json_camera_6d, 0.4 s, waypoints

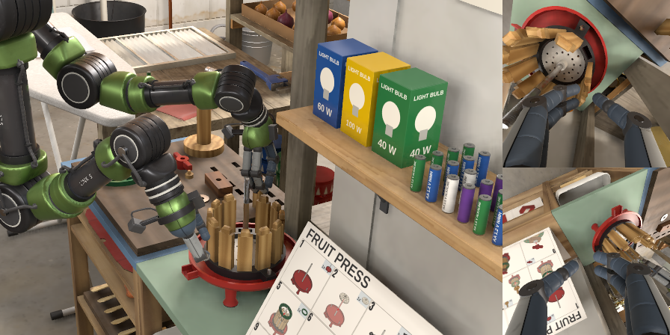R -88 137 1350, 30 58 76, -29 -70 65, 22, tips 0 -20 145, 12 19 147, -12 19 146. L 27 35 1642, 10 95 30, 52 -31 80, 18, tips 0 18 145, 12 -17 147, -12 -17 146. Base. Camera 1773, 3 -89 -46
{"right": {"position": [-0.088, 0.137, 1.350], "rotation": [-0.907, 0.419, 0.042, -0.293, -0.698, 0.653], "gripper": 0.022, "thumb": [0.000, -0.020, 0.145], "index": [0.012, 0.019, 0.147], "middle": [-0.012, 0.019, 0.146]}, "left": {"position": [0.027, 0.035, 1.642], "rotation": [-0.849, -0.078, 0.522, 0.518, -0.309, 0.798], "gripper": 0.018, "thumb": [0.000, 0.018, 0.145], "index": [0.012, -0.017, 0.147], "middle": [-0.012, -0.017, 0.146]}, "base": [0.000, 0.000, 0.000]}

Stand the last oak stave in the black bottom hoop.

{"right": {"position": [-0.088, 0.137, 1.351], "rotation": [-0.907, 0.420, 0.042, -0.292, -0.698, 0.654], "gripper": 0.022, "thumb": [0.000, -0.020, 0.145], "index": [0.012, 0.018, 0.147], "middle": [-0.012, 0.018, 0.146]}, "left": {"position": [0.019, -0.050, 1.678], "rotation": [-0.729, -0.033, 0.683, 0.667, -0.253, 0.700], "gripper": 0.022, "thumb": [0.000, 0.019, 0.145], "index": [0.012, -0.019, 0.147], "middle": [-0.012, -0.018, 0.146]}, "base": [0.000, 0.000, 0.000]}
